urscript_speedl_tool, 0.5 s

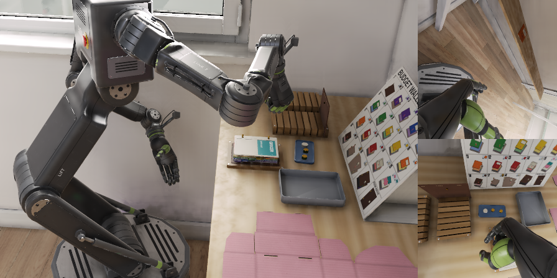R 218 703 1408, -28 81 52, 67 55 -49, 8, tips 15 30 124, 15 63 125, 6 44 74, -10 40 66, -22 39 59. L -112 1008 1490, 2 8 -100, -54 -84 -7, 96, tips 15 12 123, 21 -106 124, 4 -106 125, -13 -107 122, -28 -104 102. Base. Camera 1616, 2 51 86, 100 -3 0

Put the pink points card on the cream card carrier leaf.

speedl(in_tool([0.173, -0.065, 0.096, -0.19, 0.28, -0.58]), a=5) # right
rq_move(234) # right
set_thumb([0.000, 0.000, 0.000]) # right
set_index([0.000, 0.000, 0.000]) # right
set_middle([0.000, 0.000, 0.000]) # right
set_ring([0.000, 0.000, 0.000]) # right
set_little([0.000, 0.000, 0.000]) # right
speedl(in_tool([0.000, 0.000, -0.001, 0.00, 0.00, 0.00]), a=5) # left
rq_move(0) # left
set_thumb([0.000, 0.000, 0.000]) # left
set_index([0.000, 0.000, 0.000]) # left
set_middle([0.000, 0.000, 0.000]) # left
set_ring([0.000, 0.000, 0.000]) # left
set_little([0.000, 0.000, 0.000]) # left
set_base([0.000, 0.000, 0.000])
